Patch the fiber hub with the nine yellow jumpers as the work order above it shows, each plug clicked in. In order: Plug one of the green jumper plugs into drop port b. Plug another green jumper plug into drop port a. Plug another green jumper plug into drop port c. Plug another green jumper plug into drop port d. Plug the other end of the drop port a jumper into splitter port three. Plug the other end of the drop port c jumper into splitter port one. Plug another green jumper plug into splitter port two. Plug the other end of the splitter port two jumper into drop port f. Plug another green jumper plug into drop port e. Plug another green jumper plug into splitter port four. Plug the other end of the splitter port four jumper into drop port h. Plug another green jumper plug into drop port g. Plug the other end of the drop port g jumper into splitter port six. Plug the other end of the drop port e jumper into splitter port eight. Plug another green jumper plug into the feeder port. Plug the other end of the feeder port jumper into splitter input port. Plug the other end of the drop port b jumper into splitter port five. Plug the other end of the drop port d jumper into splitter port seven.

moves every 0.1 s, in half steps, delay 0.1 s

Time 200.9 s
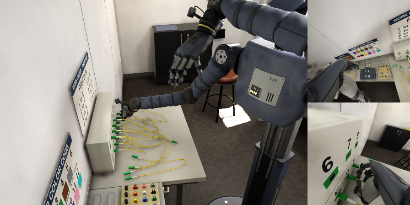C532 R441714545457590496491500600000t517539605i522553608m507544567r491540559l479539554e544662523 L523579415500600500584500554096t515512623i521394624m504394625r487393622l472396602e589542361

R480494490t503509496m500500497r499501498l500501498
R477496489
R480498490
R480498490t502509496m500501498r500501499l500501499
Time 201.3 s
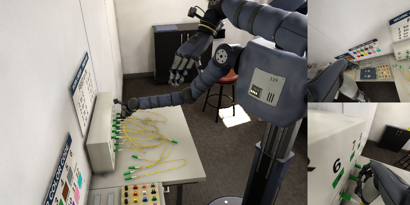C532 R439713544457590496492500600000t517539604i520554607m507544564r490541557l479540552e542661522 L524579415500600500584500554096t515512623i521394624m504394625r487393622l472396602e589542361

L492502497
hold
Rr500502499l500501499
R481498491
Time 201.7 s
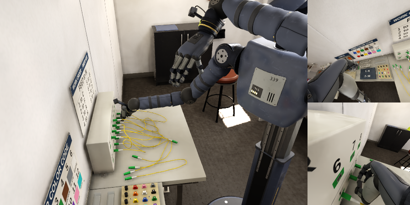C532 R439713544457590496492500600000t516539604i520554607m507545562r490541557l478541551e542661522 L524579415500600500584500554096t515512623i521394624m504394625r487393622l472396602e589542361

R491498495
R500498500t502506497i501492496
R503500501t500502499i500497498
R504500498t500499500i500501500r500499500
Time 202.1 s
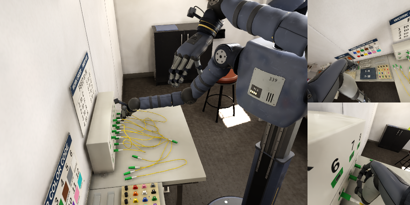C532 R439713544456590496491500600000t517539605i520554607m507545562r490543556l478542550e543662522 L523579414500600500584500554096t515512623i521394624m504394625r487393622l472396602e589542361

R503496497t500498500i500502500
R505492502t500497500i500503500 L501500502
R512478503t500495500i500503499
R524462504t500495501i499506500m500499505r500498503l500499501
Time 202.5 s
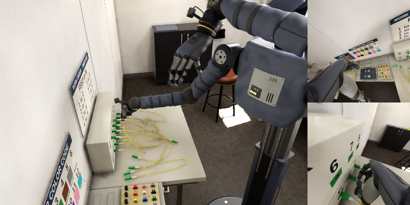C532 R440711544456590496491500600000t516536605i519557608m507545562r490542556l478542550e544662523 L523579414500600500584500554096t515512623i521394624m504394625r487393622l472396602e589542361

R539462504t501496501m500498507r500499506l501498505
R554466506500502500500t501498501m500499509r500499505l500498504e549508530
R563468522500504500500i499502500m500500506l501499506
R561466542501508502500t500499501m500500505r500500502 L502498499
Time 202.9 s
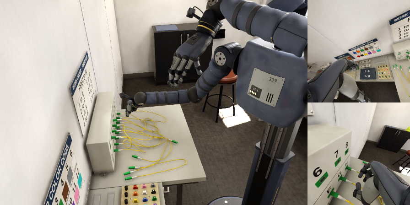C532 R450703546456590496492500600006t517532606i518562608m507543570r490541561l478540555e553663528 L523579414500600500584500554096t515512623i521394624m504394625r487393622l472396602e589542361

R539472570501516502500r500500502l501500504
R513482595499522503500r500500502l500500502
R495502604499524503500r500500502e481482520
R488522598502524504500r500500502l500500501e469480514
